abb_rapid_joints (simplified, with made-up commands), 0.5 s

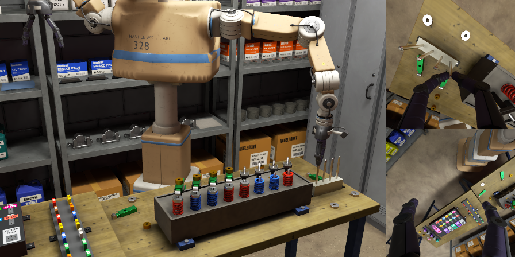R joints -12 146 31 111 -71 53 53, 311 -354 1363, 0 0 -100, 0 100 0, 126, tips 0 -74 146, 0 74 147. L joints 64 91 -115 80 -39 8 -112, 152 649 943, 0 0 -100, 97 -26 0, 2, tips 0 10 145, 0 -9 146. Torso joints 704. Base. Camera 1574 528 1582, -91 -23 -35, -25 97 0
T_ROB_R: MoveAbsJ [-12.1,146.3,31.1,110.8,-71.1,52.7,52.9], v10, fine, tool0;
T_ROB_R: g_MoveTo 126.1;
T_ROB_R: Set_thumb [0.0,-74.4,146.1];
T_ROB_R: Set_index [0.0,73.6,146.7];
T_ROB_L: MoveAbsJ [64.0,90.8,-115.3,79.8,-39.2,8.1,-112.3], v10, fine, tool0;
T_ROB_L: g_MoveTo 2.3;
T_ROB_L: Set_thumb [0.0,9.7,145.4];
T_ROB_L: Set_index [0.0,-9.2,145.8];
Set_torso [704.1];
Set_base [0.0,0.0,0.0];

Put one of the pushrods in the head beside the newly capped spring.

T_ROB_R: MoveAbsJ [-11.9,146.4,30.9,110.6,-71.3,53.0,52.5], v10, fine, tool0;
T_ROB_L: MoveAbsJ [74.0,99.4,-108.3,87.1,-56.0,4.0,-116.6], v150, fine, tool0;
T_ROB_L: g_MoveTo 0.0;
T_ROB_L: Set_thumb [0.0,-5.4,138.2];
T_ROB_L: Set_index [0.0,12.8,134.8];
Set_torso [702.3];
Set_base [0.0,-0.1,0.0];
